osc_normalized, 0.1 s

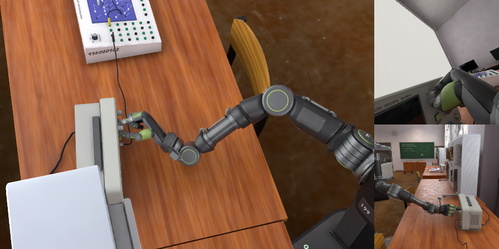R 529 -630 121, 87 -48 -12, -37 -78 50, 9, tips 16 31 113, 19 63 112, 6 50 71, -12 47 64, -26 44 58. Camera 975 199 1575, -35 -42 -84, -81 59 4

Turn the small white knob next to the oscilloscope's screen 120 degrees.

[0.000, 0.000, 0.000, 0.000, 0.000, 0.000, 0.91, 0.000, 0.010, 0.000, -0.001, 0.007, 0.001, 0.000, 0.000, 0.000, 0.000, 0.000, 0.000, 0.000, 0.000, 0.000]
